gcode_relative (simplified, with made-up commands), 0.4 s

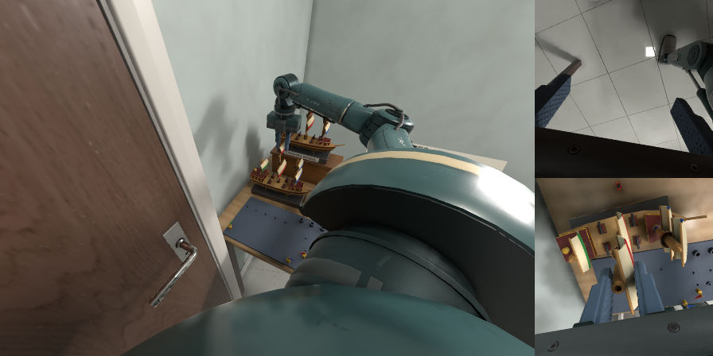R 427 -543 266, 0 0 -100, -95 -30 0, 23. L 76 426 76, -1 1 -100, -1 -100 -1, 110. Base. Head -49 41. Camera 85 -63 621, 49 -57 -66, -75 -66 0

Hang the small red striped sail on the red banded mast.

T1 G91 G1 X0.9 Y0.8 Z-29.1 A0.0 B0.0 C0.0 S18.8
